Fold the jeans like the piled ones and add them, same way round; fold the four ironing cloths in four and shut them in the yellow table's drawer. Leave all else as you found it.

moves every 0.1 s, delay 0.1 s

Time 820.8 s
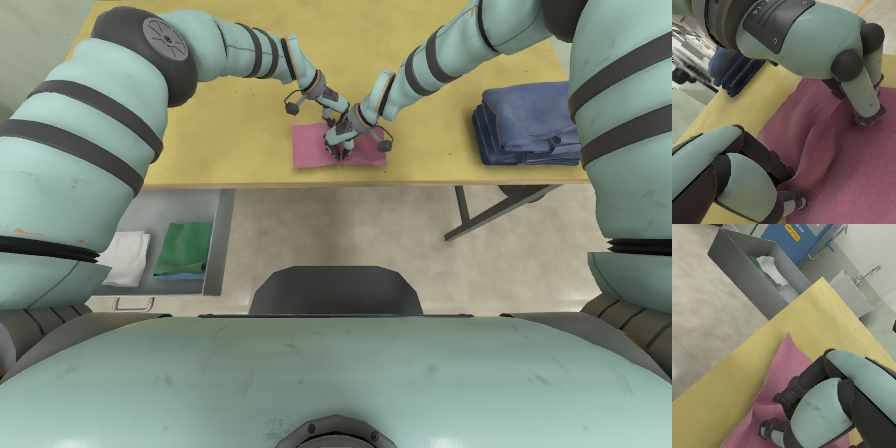C572 R499627339498600500400498500000t513523603i517535603m503536604e555526311 L499627363502600500400502500000t513472604i518461604m504462605e446545311 E500563

hold
R500502498
Lm501511493
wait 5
R500501498
hold
R500502499
L499500499
hold
L499501498
hold
hold
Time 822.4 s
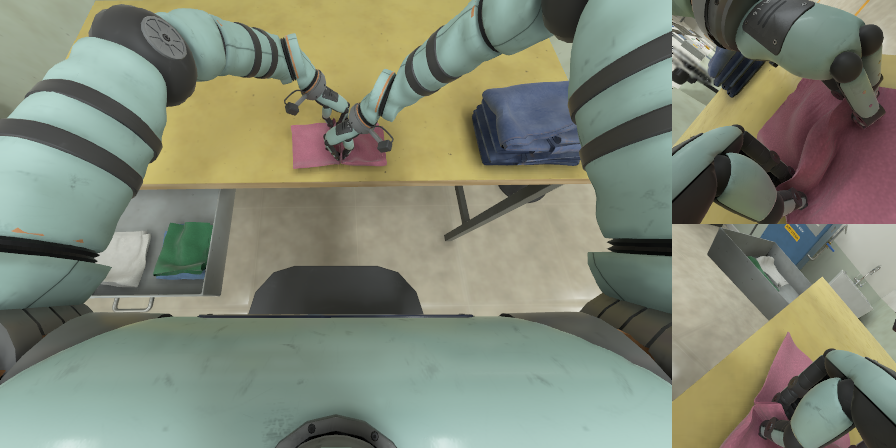C572 R499627339498600500400498500000t513523603i517535603m503536604e555526310 L499627363502600500400502500000t513472604i518461605m504462605e446544311 E500563

L499501499
hold
hold
R500501498
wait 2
R500497499 L499497498
R500492499 L499492498
R500488499 L499488498
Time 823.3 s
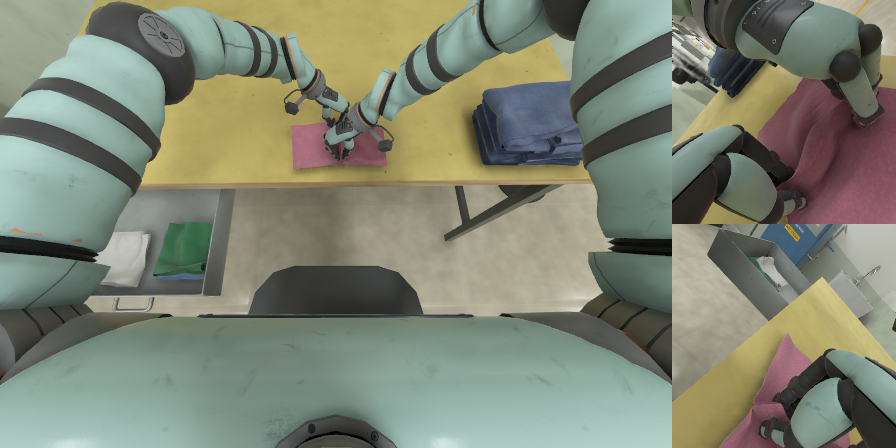C572 R499626338498600500400498500000t513524603i517535603m503537605e555525310 L498626362501600500400501500000t513472604i518461604m504462605e446544311 E500563

R500486498t504532486 L499485498e495495500
R500485498 L500484498
R499484498500499500500 L499484498
R500485499 L500485498
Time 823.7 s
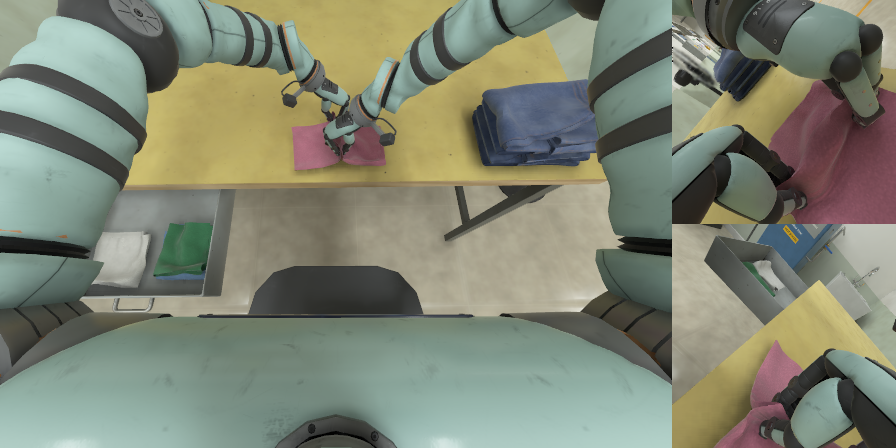C572 R499620338498600500400498500000t513524603i517536603m503537605e555520309 L498620362502600500400502500000t513472604i518461605m504463605e443540311 E500563

R500486500 L500486498
R500488499 L500487499
R500489499 L499489499
R500493499 L499493498
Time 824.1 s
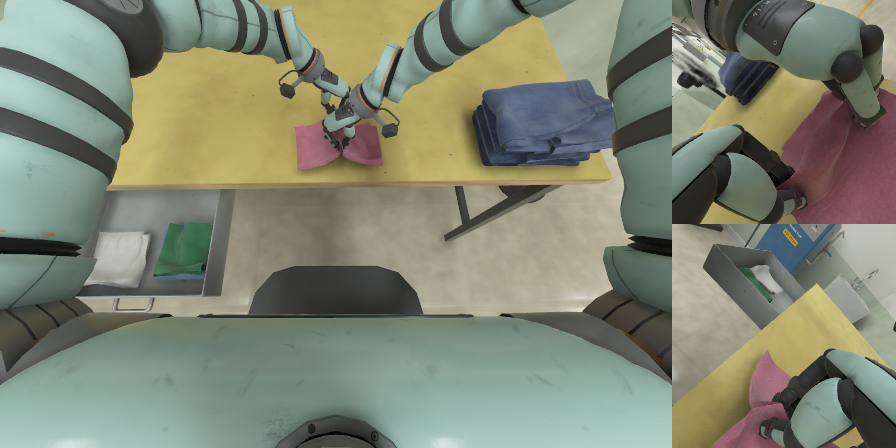C572 R499615338498600499400498499000t513524603i517536603m503537605e555516307 L498615363502600500400502500000t513472604i518461605m504463605e442535311 E500563

hold
hold
hold
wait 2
L500498497
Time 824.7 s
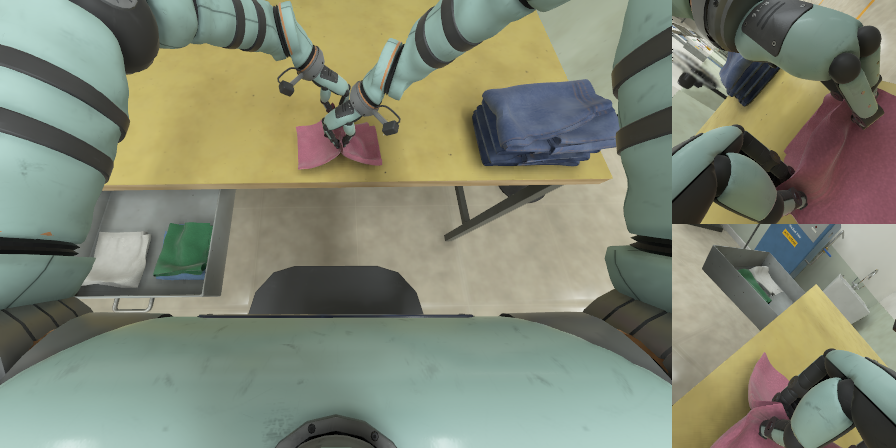C572 R499614338498600499400498499000t513524603i517536603m503537605e555514307 L498614362502600500400502500000t513472604i518461605m504463605e442534310 E500563

hold
hold
hold
R500492498 L500492498
R500484498e504492497 L500485498
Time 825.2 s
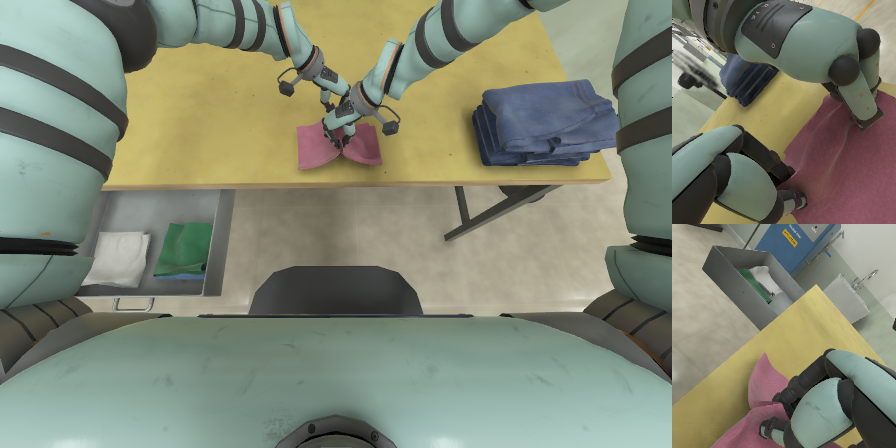C572 R499614338498600499400498499000t513524603i517536603m503537605e555514307 L498614362502600500400502500000t513472604i518461605m504463605e442533310 E500563

R500481498500500499500e506492497 L500481498500499501500
R500481498e501490496 L500480498
R500480499 L501480498
R500479499 L500479498
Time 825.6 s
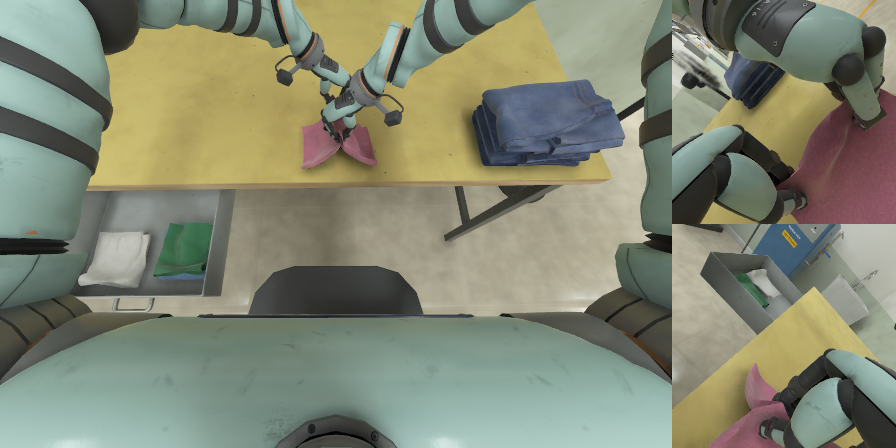C572 R499607338499600499400499499000t513524603i517536603m503537605e556510305 L498607362501600500400501499000t513472604i518461605m504463605e441528310 E500563

R500478499500500499500e501489495 L499478498
R500478499500499499500 L499477498
R502478499500496499500 L498477498500496500500
R503478499500492498500e502493496 L496479498500492500500
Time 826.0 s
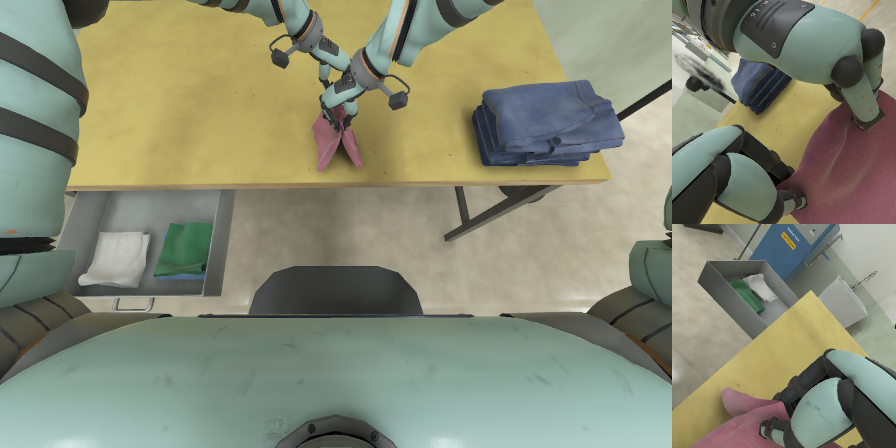C572 R499598338500600500400500499000t513524603i517536603m503537605e557503302 L498598362501600500400501499000t513472604i518461605m504463605e441521308 E500563

R503481499500489498500e506499499 L494482498500490499500
R504486500500488499500e506504502 L493485498500488499500
R504489500500488499500e505506503 L493488498500487499500
R503490500500488499500e506507503 L493490498500487499500
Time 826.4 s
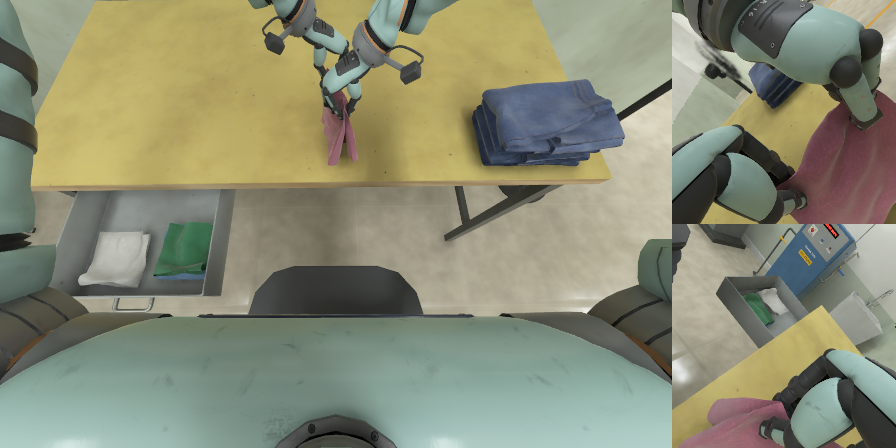C572 R500590339502600500401502484000t513524604i517536603m503537605e559501301 L496590362501600501401502484000t513472604i518461605m504463605e437512306 E500563

R502493500500487499500e503510505 L493492497500488499500
R502495500501487499500e501511506 L493494497500487499500
R501497499501487499500 L493497497501487499500
R500497500500487499500 L493497497501487499500
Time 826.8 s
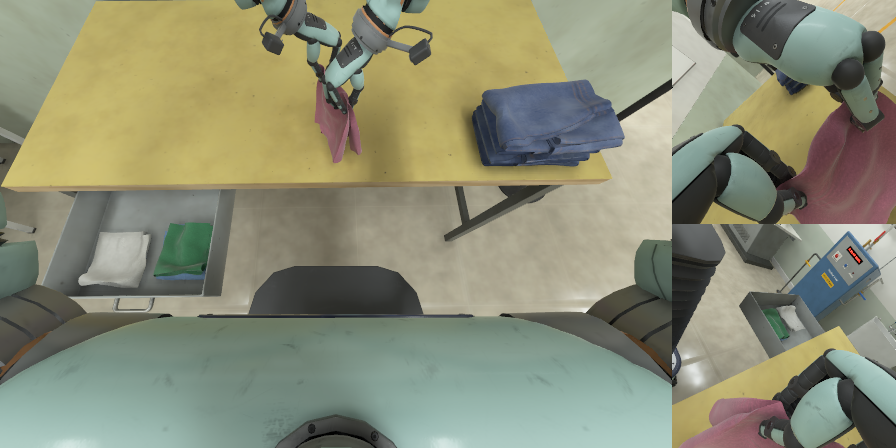C572 R501588339504600501407504465000t513524604i517536603m503537605e561504302 L493587361503600501407503465000t513472604i518461605m504463605e434506303 E500563

R500498500500487499500 L493497496501487499500
R499498500501486499500 L493498496501487498500
R499498501502486498500 L493498496501486499500
R500499501501487498500 L493498495501486499500
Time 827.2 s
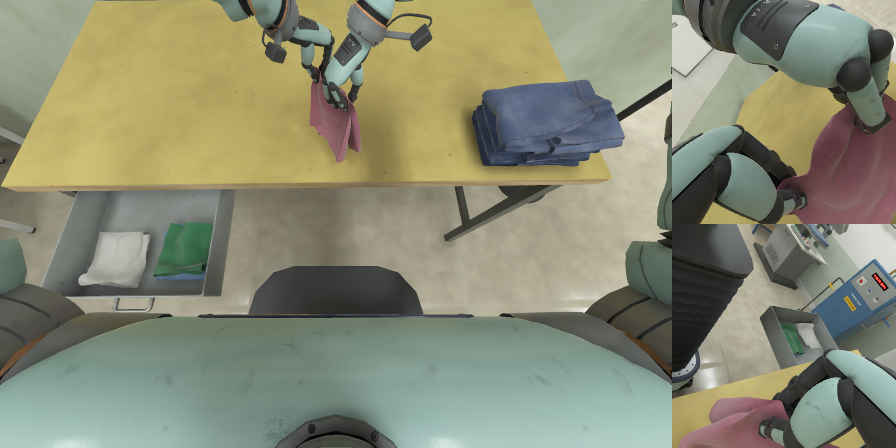C572 R501587340505600503416505446000t513524604i517536603m503537605e558507304 L490587360505600503416506446000t513472604i518461605m504463604e432501300 E500563

R501498500501487499500 L493498494501487499500
R500498500502486499500 L493498494501487499500
R500498501502487499500 L494499494501487499500
R499498501501487499500 L494498493501487499500
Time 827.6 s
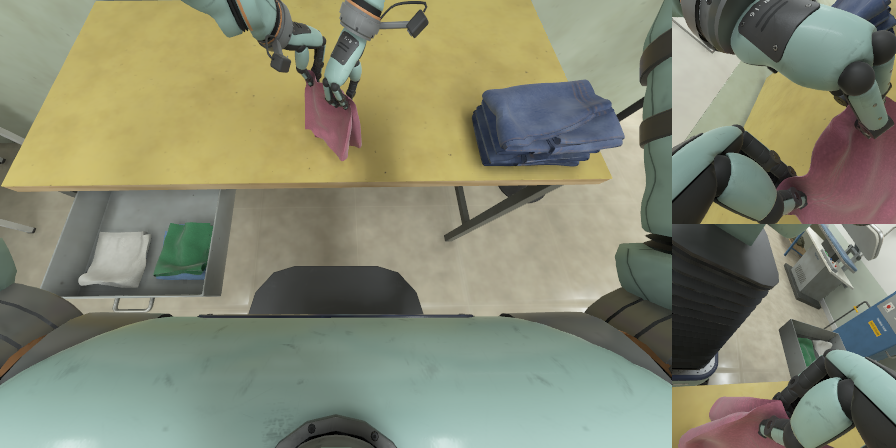C572 R502587341506600506429509430000t513524604i517536603m503537605e554509305 L487587358506600506429508430000t513472604i518461604m504463604e432496297 E500563

R499498501501487499500 L493498493502487500500
R500499501502487499500 L493498493502487500500
R500499501502487499500 L494498493502487499500
R500498501502487499500 L495498493502487499500
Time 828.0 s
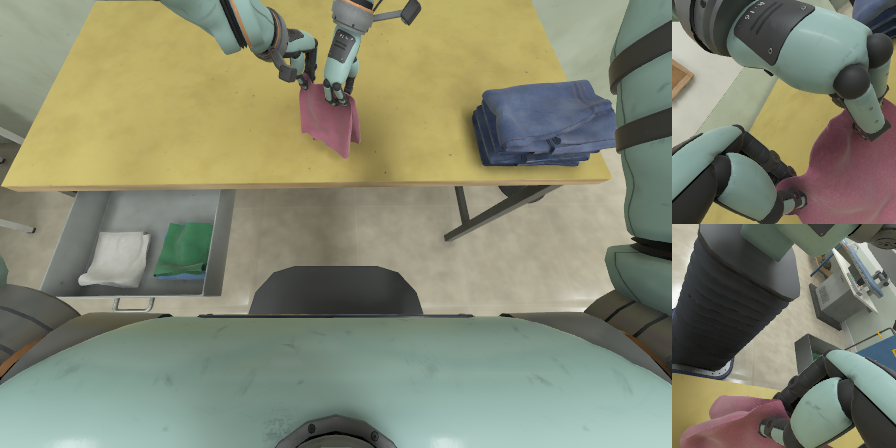C572 R501587342506599509445511417000t513524604i517536603m503537605e550512306 L484587356506599510445511417000t513471604i518461604m504463604e435492294 E500563

R500498501502488499500 L494499493502487500500
R499499501502488499500 L494499493502488500500e502498499
R500499502502488499500 L495498492501489499500e497501500
R499498501502489499500 L495499492501489499500e497501500
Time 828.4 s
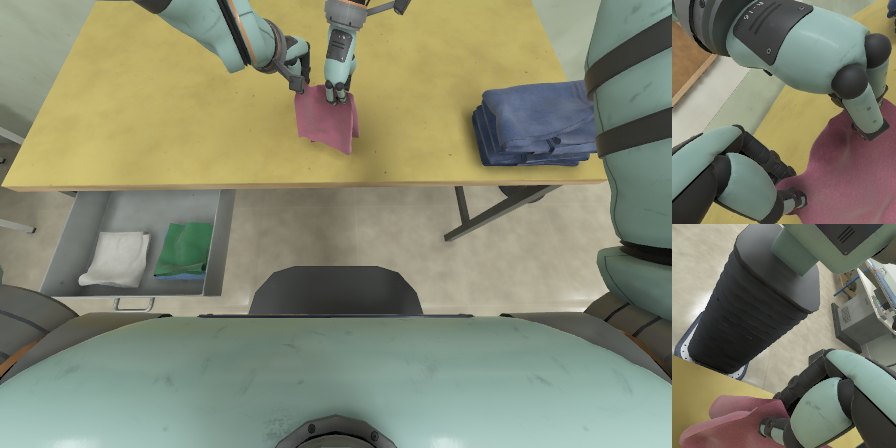C572 R501587343505599513462514408000t514524604i517536603m503537605e545514306 L481587354504599514462514409000t513471604i518461604m504463604e436490293 E500563

R499498501502489499500e494508502 L495499492502489500500e497503502
R500498502502489499500 L495498492502489500500e495503502
R500499501502490500500 L496498492502489500500e494505503
R500499501502490500500 L496499493502490500500e494506504
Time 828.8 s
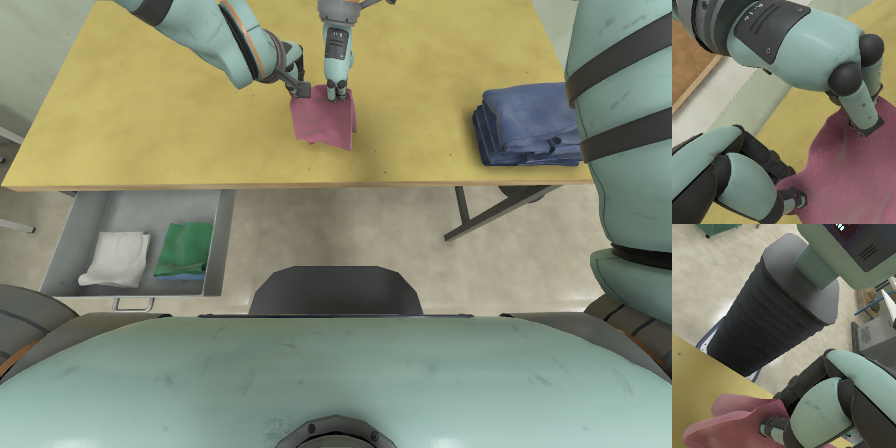C572 R500586345504599516479517404000t514525604i517536603m503537605e542516306 L478586350503599517478517404000t513471604i518461605m504464604e434490292 E500563

R499498501502490499500 L496499493502490499500e494506504
R499499501502491499500 L496499492501491499500e494506504
R499499501502492500500 L496499493501492500500e496506504
R499498500502493500500 L497498494502492500500e499504503
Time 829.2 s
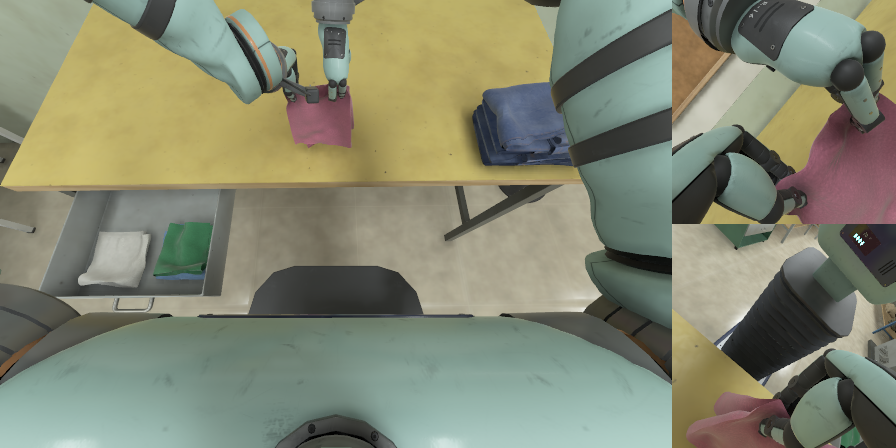C572 R500586346502598519493520402000t514525604i517536603m503537605e539517306 L476586348501598519493519402000t514471604i518461605m504464604e431492294 E500563

R501499500501495500500 L499498496e500503502
hold
hold
hold
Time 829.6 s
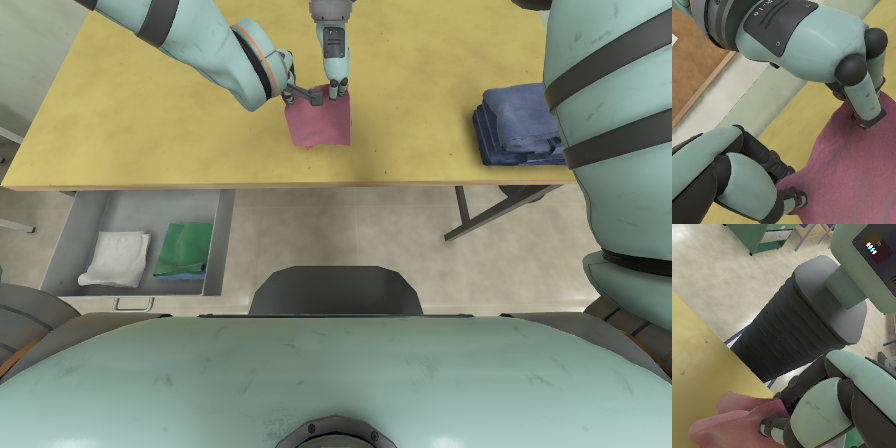C572 R499586347500598521501521402000t514525604i517536603m503537605e538517305 L475586346500598521500521402000t514471604i518461605m504464604e430493294 E500563

hold
hold
R501498497
hold
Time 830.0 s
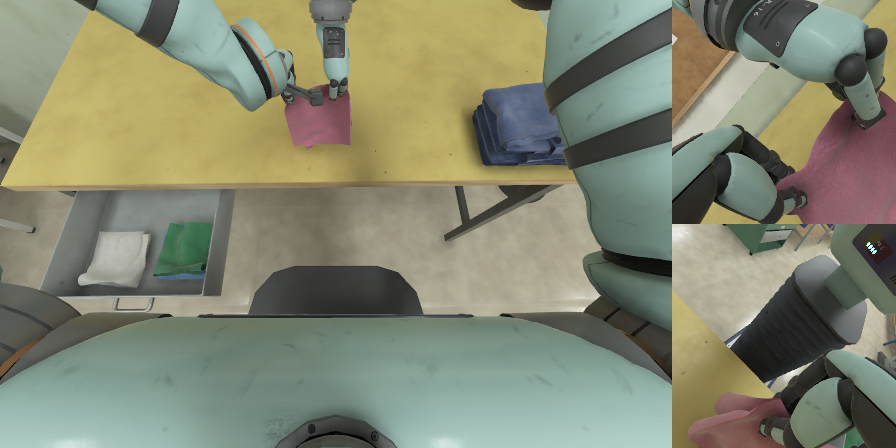C572 R499586347500598521501521402000t514525604i517536603m503537605e538517305 L475586346500598521500521402000t514471604i518461605m504464604e430493294 E500563

hold
hold
hold
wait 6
B493502500
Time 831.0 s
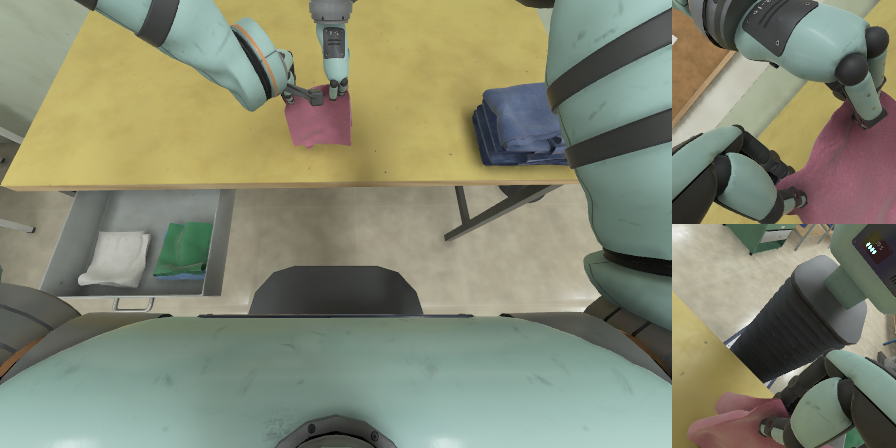C572 R499586347500598521501521402000t514525604i517536603m503537605e538517305 L475586346500598521500521402000t514471604i518461605m504464604e430493294 E500563

B480506500
B466510500
B456513500
R499495491 B452515499
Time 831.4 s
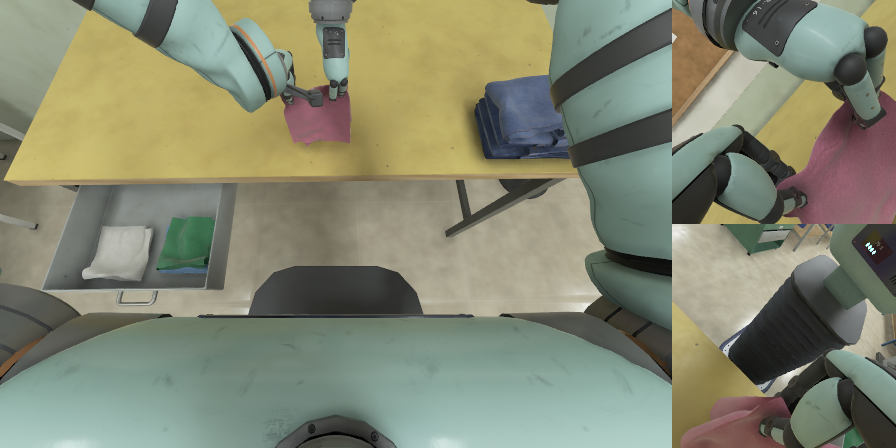C573 R499587345500598520501520402000t514525604i517536603m503537605e538515302 L475587345499598520500520402000t514471604i518461605m504464604e429492290 E500563

B455514499
B465510500
B479506500
L503503507 B493503500
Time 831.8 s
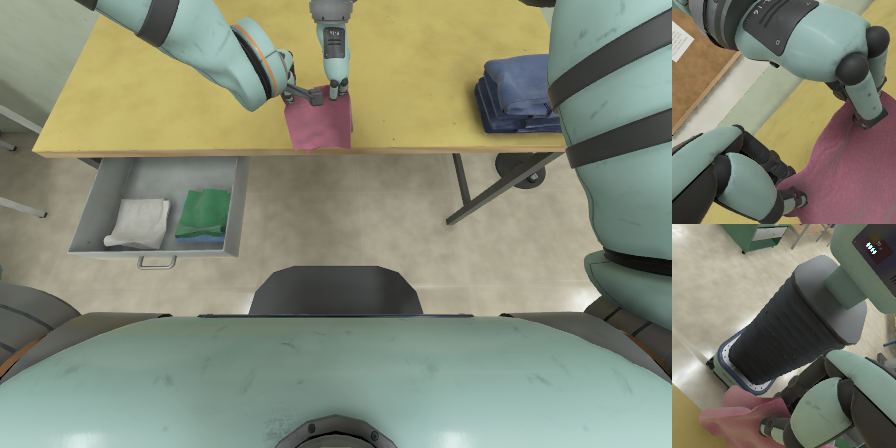C571 R500586348500598522501522402000t514525604i517536603m503537605e539517309 L476585348500598522500522402000t514471604i518461605m504464604e431493297 E500563

B500506500
B501514500
B500522500
B498530500
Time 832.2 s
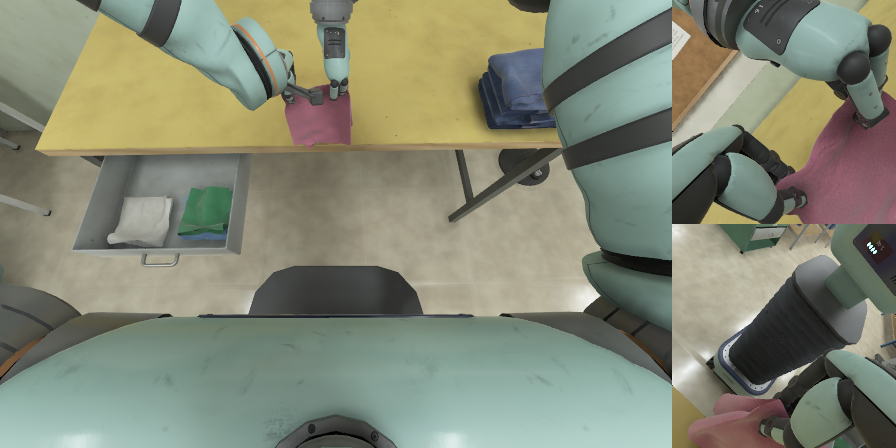C572 R499587347499598520501520402000t514525604i517536603m503537605e536517304 L475587347499598520500520402000t514471604i518461605m504464604e428493293 E500563

B497537500
B497543500
B497549500
B497554499
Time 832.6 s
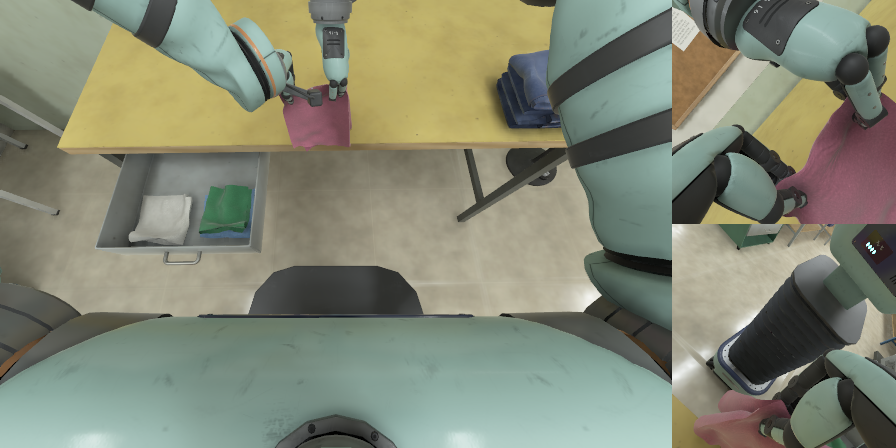C572 R499586347500598521501521402000t514525604i517536603m503537605e538516306 L475586346500598521500521402000t514471604i518461605m504464604e430493295 E500563

B497559499
B496563500
B496566500
B496568500
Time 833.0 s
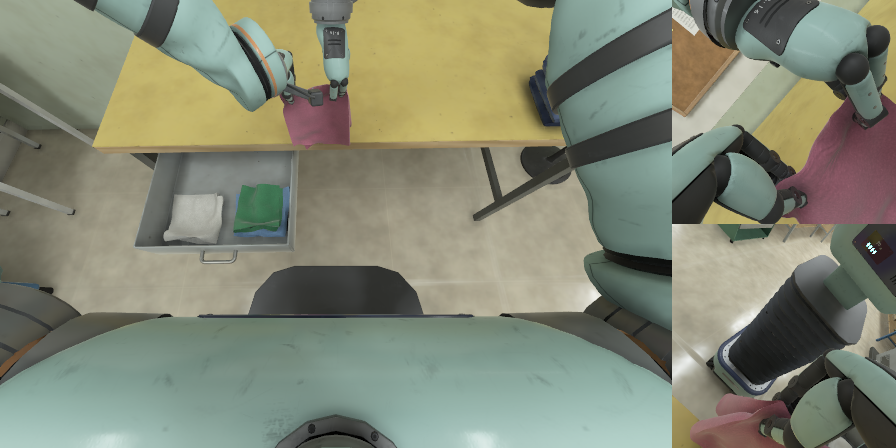C572 R499586346500598521501521402000t514525604i517536603m503537605e538516305 L475586346500598521500521402000t514471604i518461605m504464604e429492294 E500563

B496569500
B496569500
B496568499
B496567499
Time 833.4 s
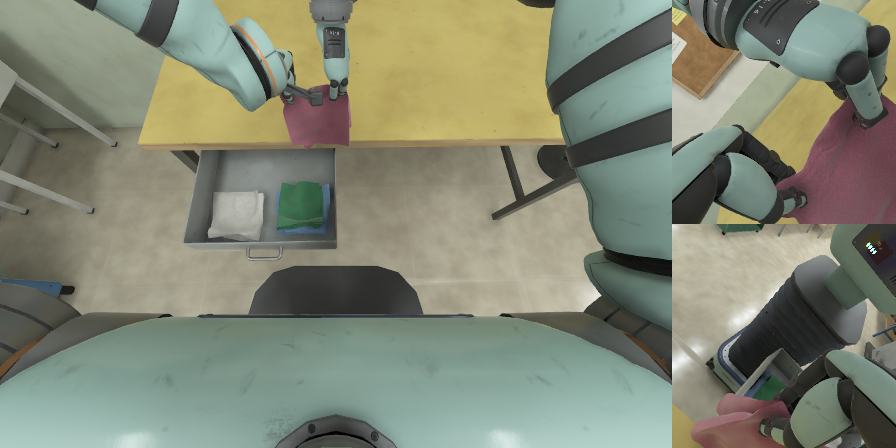C572 R500586347500598521501521402000t514525604i517536603m503537605e538516306 L475586346500598521500521402000t514471604i518461605m504464604e430493294 E500563

B496565500
B496561500
B497557500
B497551500
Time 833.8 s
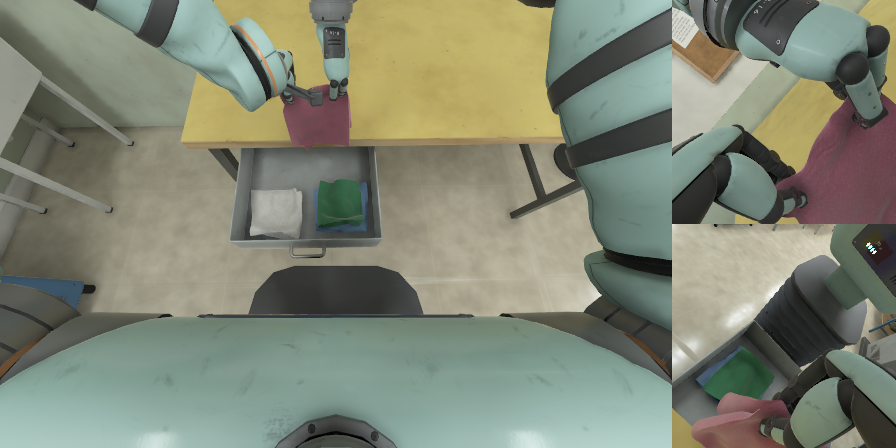C572 R500586347500598521501521402000t514525604i517536603m503537605e539516305 L475586346500598521500521402000t514471604i518461605m504464604e431493294 E500563

B497546500
B498540499
B498533499
B498526500
